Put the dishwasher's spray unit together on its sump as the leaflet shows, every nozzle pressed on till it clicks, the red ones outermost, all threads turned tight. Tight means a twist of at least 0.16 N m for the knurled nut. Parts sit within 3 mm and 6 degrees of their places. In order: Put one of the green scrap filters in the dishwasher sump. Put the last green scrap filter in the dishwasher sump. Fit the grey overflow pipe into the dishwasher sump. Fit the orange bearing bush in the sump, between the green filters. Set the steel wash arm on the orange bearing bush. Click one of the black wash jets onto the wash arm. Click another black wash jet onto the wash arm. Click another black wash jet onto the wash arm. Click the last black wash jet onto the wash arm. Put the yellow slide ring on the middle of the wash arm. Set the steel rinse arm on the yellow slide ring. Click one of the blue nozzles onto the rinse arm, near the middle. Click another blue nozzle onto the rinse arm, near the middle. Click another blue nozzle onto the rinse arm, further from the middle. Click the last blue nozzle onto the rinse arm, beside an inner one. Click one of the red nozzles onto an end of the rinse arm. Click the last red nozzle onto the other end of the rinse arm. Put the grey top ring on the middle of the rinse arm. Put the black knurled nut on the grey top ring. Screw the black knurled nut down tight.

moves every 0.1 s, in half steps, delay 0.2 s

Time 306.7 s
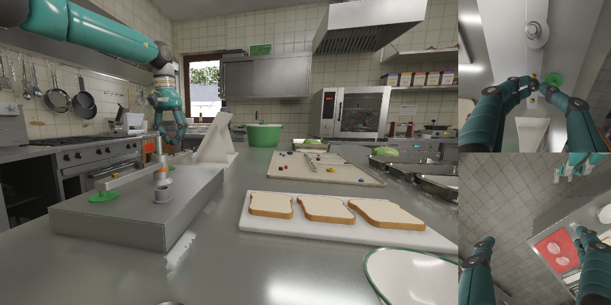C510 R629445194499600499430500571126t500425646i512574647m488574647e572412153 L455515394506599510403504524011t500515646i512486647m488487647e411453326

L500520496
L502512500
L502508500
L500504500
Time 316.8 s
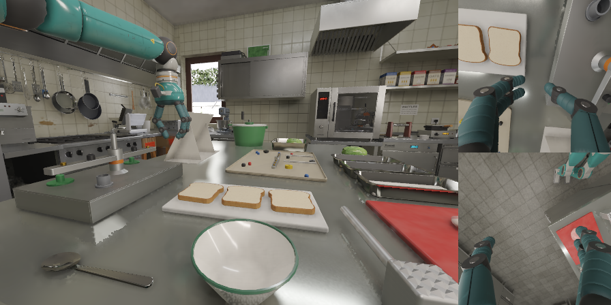C510 R633445195499600499429500571126t500425646i512574647m488574647e576412154 L458511395504600502402504521030t500525646i512477647m488477647e419453329

B517462506
B518461506
B518460506
B518460506
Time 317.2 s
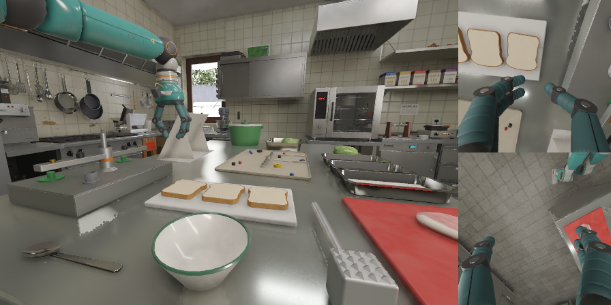C510 R631447195499600499429500570126t500425646i512574647m488574647e575414154 L456513394504600502402504521030t500525646i512477647m488477647e416454328

B518460506
B519460506
B519460506
B519459506
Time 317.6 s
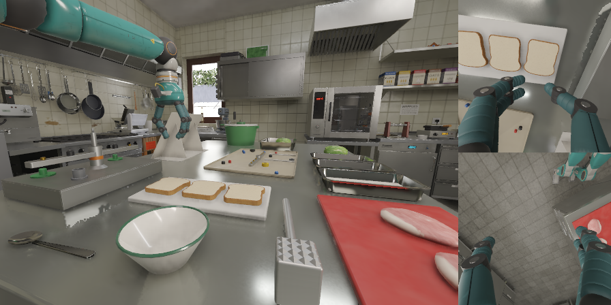C510 R634445193499600499429500571126t500425646i512574647m488574647e578412152 L460510393504600502402504521030t500525646i512477647m488477647e420452327

B519459506
B519459506
B519459506
B519458506
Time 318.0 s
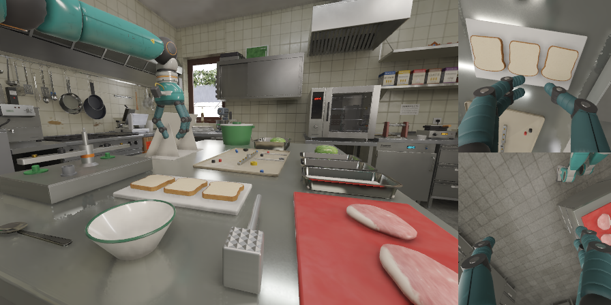C510 R634449191499600499430500571126t500425646i512574647m488574647e577416150 L460515391504600502402504522030t500525646i512477647m488477647e420457325

B519459506
B518459506
B518459506
B519459506
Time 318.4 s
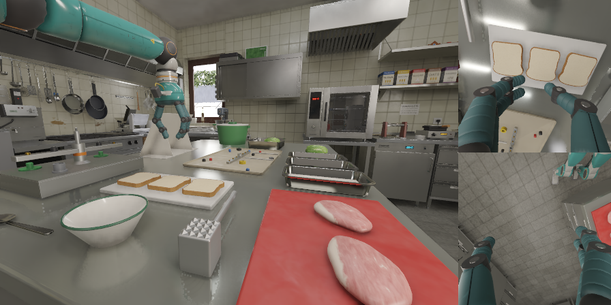C510 R632445196499600499429500570126t500425646i512574647m488574647e576412155 L457511395504600502402504521030t500525646i512477647m488477647e417452329

B519460506
B518461506
B518461506
B517462506
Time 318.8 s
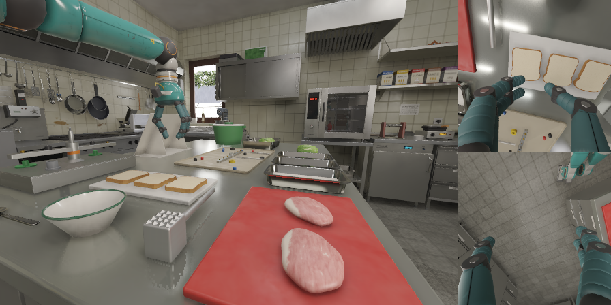C510 R631446194499600499429500571126t500425646i512574647m488574647e574413153 L457511394504600503402503521030t500525646i512477647m488477647e417453328

B517462505
B517463505
B517463505
B517464506
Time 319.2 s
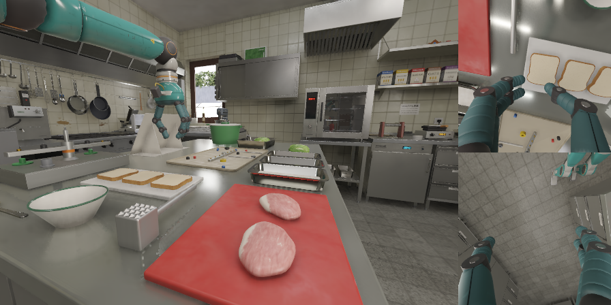C510 R634446194499600499429500571126t500425646i512574647m488574647e577413153 L460512394504600502402504521030t500525646i512477647m488477647e420453329

B516465505
B515466505
B515467505
B515468505
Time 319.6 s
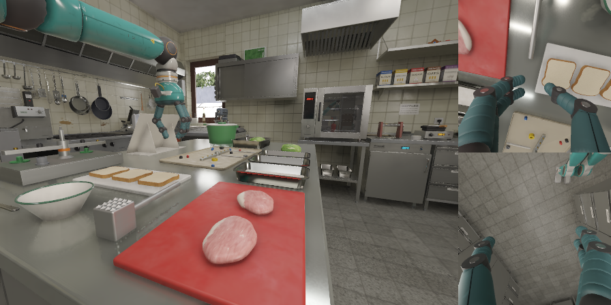C510 R627446195499600499429500570126t500425646i512574647m488574647e573413153 L451512394504600502402503521030t500525646i512477647m488477647e414454327

B514470504
B513471504
B513471504
B513472504
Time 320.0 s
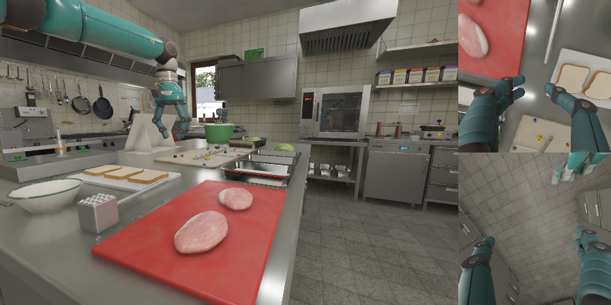C510 R633446197499600499429500570126t500425646i512574647m488574647e577413155 L457511395504600503402503520030t500525646i512477647m488477647e418453328

B512474504
B511476504
B510477504
B510478503
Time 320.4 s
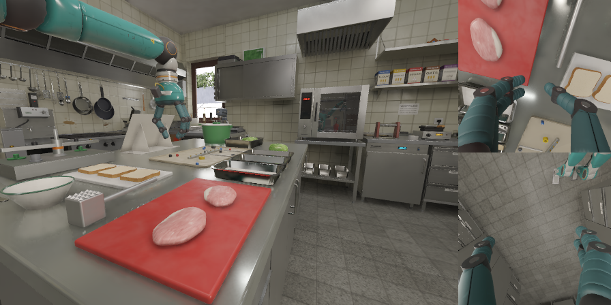C510 R631443194499600499429500570126t500425646i512574647m488574647e574409153 L455508393504600503402503521030t500525646i512477647m488477647e416450327

B510479503
B509481503
B508483503
B507484502
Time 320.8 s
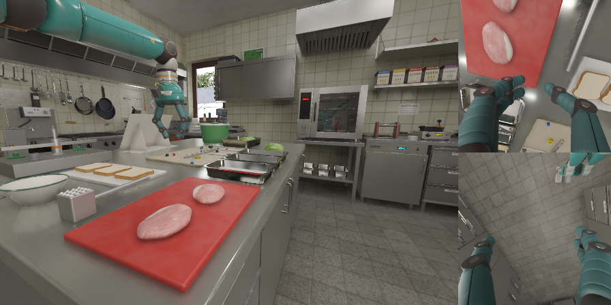C510 R631446195499600499430500571126t500425646i512574647m488574647e575413154 L458512395504600502402504521030t500525646i512477647m488477647e418454329

B506486502
B506487502
B505489502
B504490501
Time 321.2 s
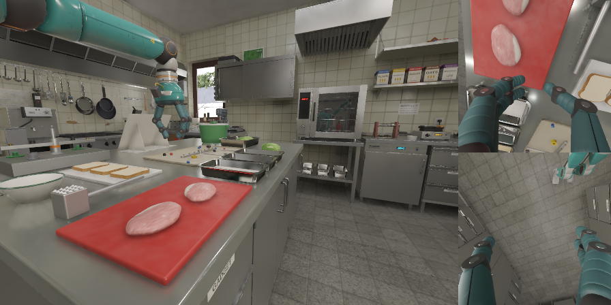C510 R631446195499600499429500571126t500425646i512574647m488574647e575413154 L457512395504600502402503521030t500525646i512477647m488477647e417454329

B504492501
B503494501
B502495501
hold
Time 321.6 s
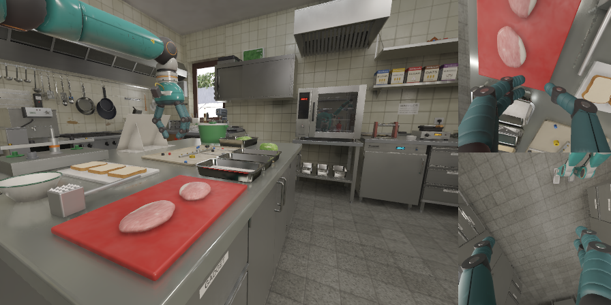C510 R633448196499600499429500570126t500425646i512574647m488574647e577415155 L458514395504600502402503521030t500525646i512477647m488477647e418455329

B501499500
B502500500
B505499502
B509499503
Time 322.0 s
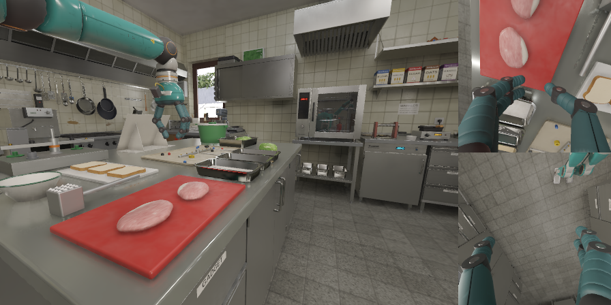C510 R633445191499600499430500571126t500425646i512574647m488574647e576412150 L460511392504600502402503522030t500525646i512477647m488477647e419453326

B514499505
B519499506
B523499507
B527498508
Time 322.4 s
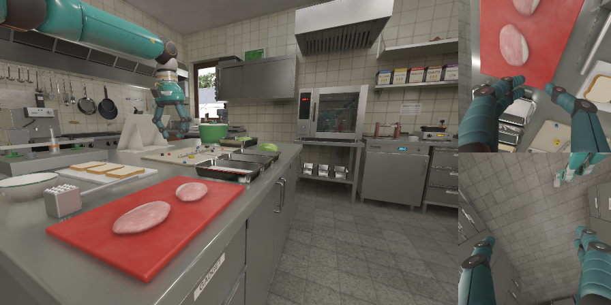C510 R633446198499600499429500571126t500425646i512574647m488574647e577413157 L459511397504600503402504521030t500525646i512477647m488477647e419453331

B531498510
B534498512
B538498513
B542498514
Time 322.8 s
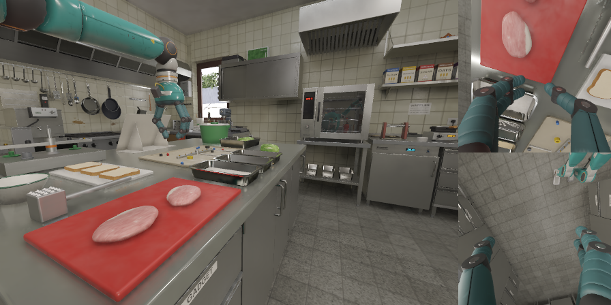C511 R635446201499600499429500570126t500425646i512574647m488574647e580414159 L459512398504600503402504520030t500525646i512477647m488477647e420454332

B546498515
B549497516
B552497517
B555497518
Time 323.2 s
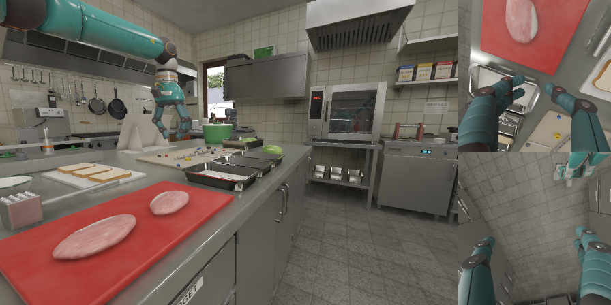C510 R630442196499600499429500571126t500425646i512574647m488574647e575410155 L456508395504600503402504521030t500525646i512477647m488477647e416450329

B559497519
B561497520
B564497521
B566497521
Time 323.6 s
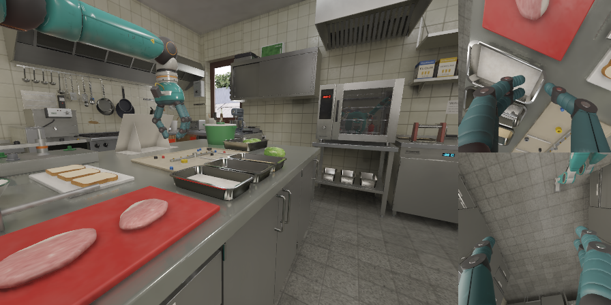C510 R631441201499600499428500570126t500425646i512574647m488574647e576408160 L455507399504600503402504520030t500525646i512477647m488477647e416449333

B568497522
B569497523
B571497523
B573497524
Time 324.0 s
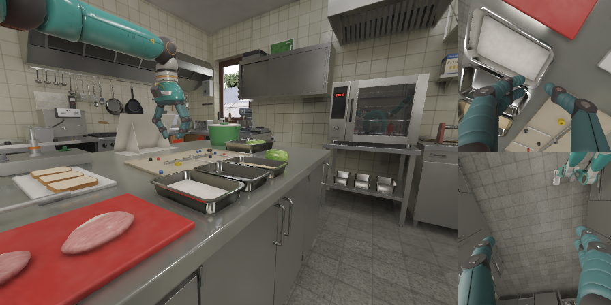C510 R632450198499600499428500570126t500425646i512574647m488574647e577417156 L455516395504600503402504520030t500525646i512477647m488477647e416457328

B574496524
B575496524
B575497524
B576497525
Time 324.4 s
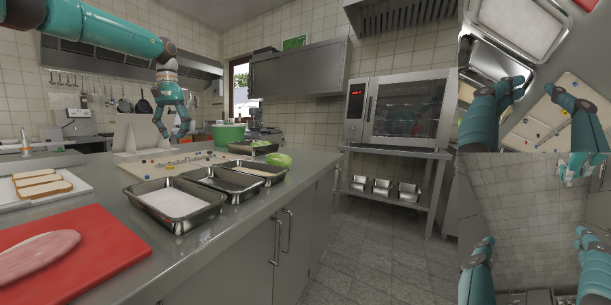C510 R634446199499600499428500570126t500425646i512574647m488574647e579413157 L458512397504600503402504520030t500525646i512477647m488477647e419454330

B576497525
B576497525
B575496525
B575496525
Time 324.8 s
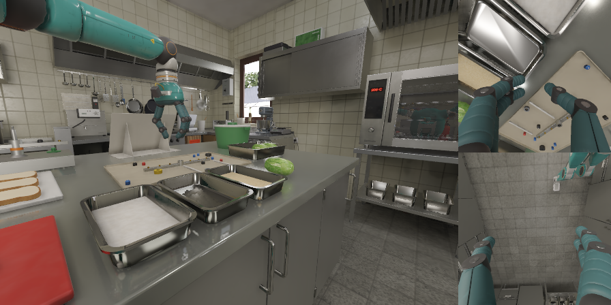C510 R633445199499600499429500570126t500425646i512574647m488574647e577412157 L457511397504600503402504520030t500525646i512477647m488477647e417453331

B574497524
B573497523
B571497523
B570497523
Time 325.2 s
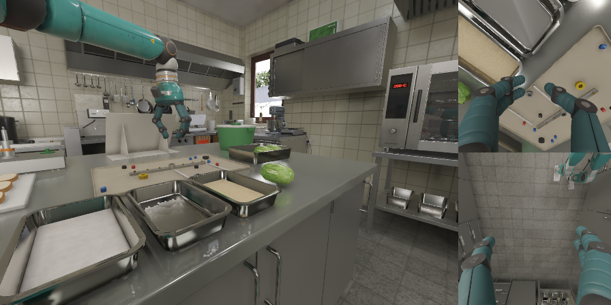C510 R628447195499600499429500571126t500425646i512574647m488574647e575414158 L454513395504600503402503521030t500525646i512477647m488477647e415454331

B568497522
B566497522
B563497521
B561497520
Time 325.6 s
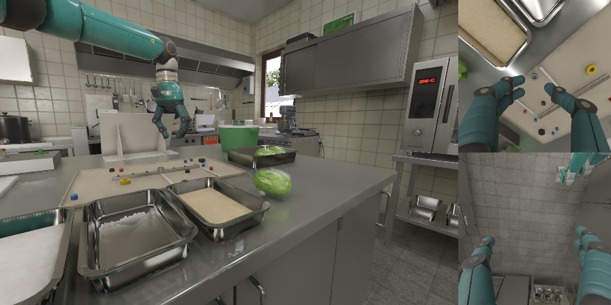C511 R632447197499600499429500571126t500425646i512574647m488574647e576414156 L457512396504600503402503521030t500525646i512477647m488477647e418454330

B558497519
B556497518
B553497517
B549497516
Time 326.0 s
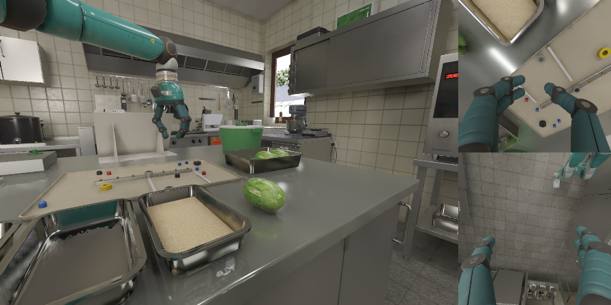C510 R632445198499600499429500570126t500425646i512574647m488574647e576412157 L456510397504600502402503520030t500525646i512477647m488477647e417452331

B545497515
B542498514
B539498513
B535498511
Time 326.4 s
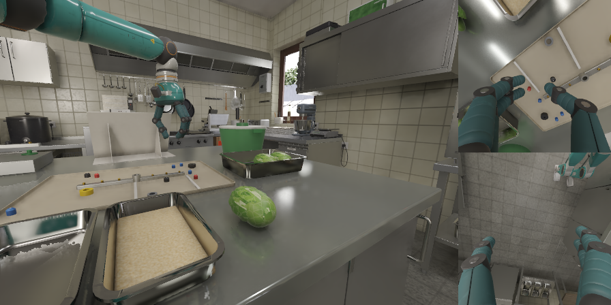C510 R632446197499600499429500570126t500425646i512574647m488574647e577413157 L456512396504600502402503521030t500525646i512477647m488477647e418454330

B531498510
B526499509
B522499507
B518499506
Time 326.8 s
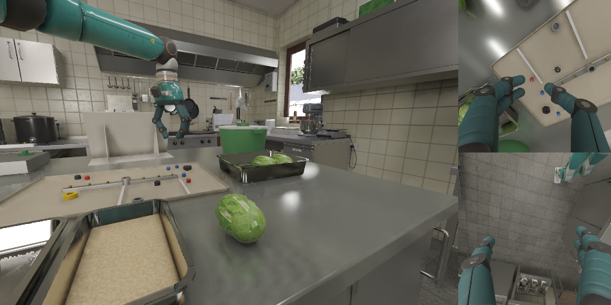C510 R631446195499600499430500571126t500425646i512574647m488574647e575413155 L457512395504600502402503522030t500525646i512477647m488477647e417454330

B514499505
B510499503
B505499501
hold
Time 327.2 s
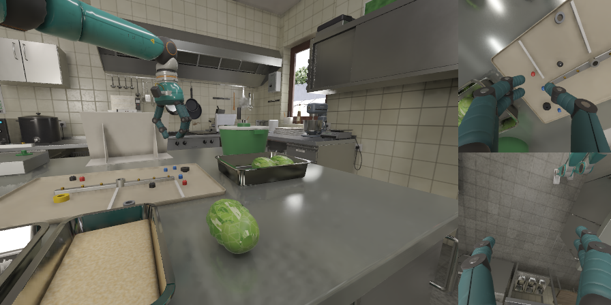C510 R630447195499600499429500570126t500425646i512574647m488574647e574414153 L455512394504600502402503521030t500525646i512477647m488477647e416454328

hold
hold
hold
hold
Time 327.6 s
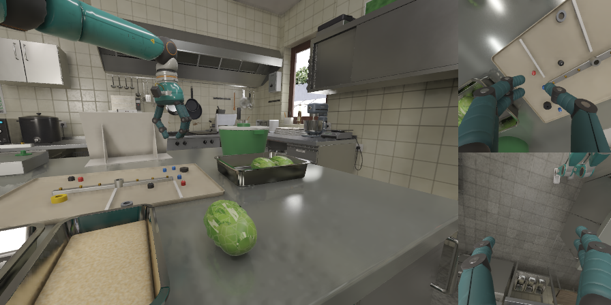C510 R628446196499600499429500571126t500425646i512574647m488574647e572413155 L455512396504600502402503521030t500525646i512477647m488477647e415454330

hold
hold
L482510504500502500500
L466524508498504500500
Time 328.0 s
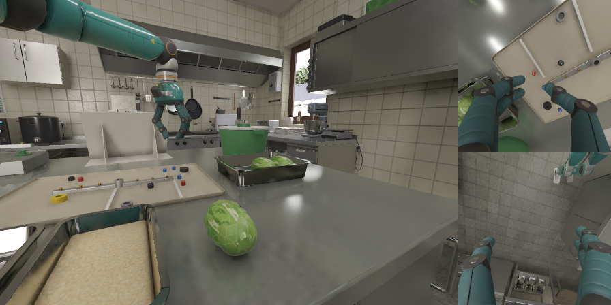C510 R629446196499600499429500571126t500425646i512574647m488574647e572413155 L455512396504600502402503521030t500525646i512477647m488477647e415454330

L452544510498506500500
L444560510498506500500
L442570508498508498500
L446576506498508498500
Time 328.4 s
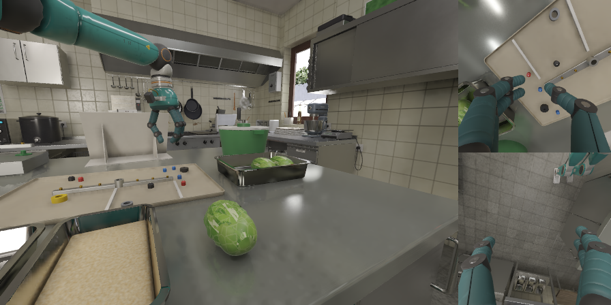C510 R629446196499600499429500571126t500425646i512574647m488574647e572413155 L450515397504600501403504523030t500525646i512477647m488477647e413455330

L452578504498508500500
L460576502498508500500
L474564500498506498500
L488548500500504498500
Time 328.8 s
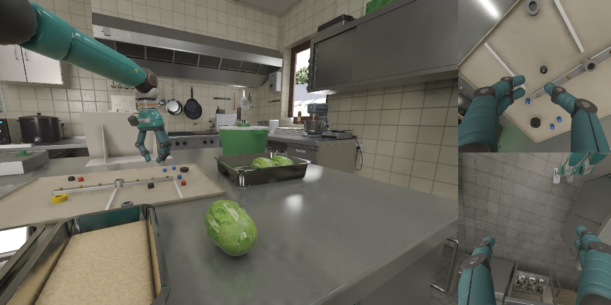C510 R629446196499600499429500571126t500425646i512574647m488574647e572413155 L437533398505600499405505530031t500525646i512477647m488477647e411460329

L496526500500502500500
hold
hold
hold
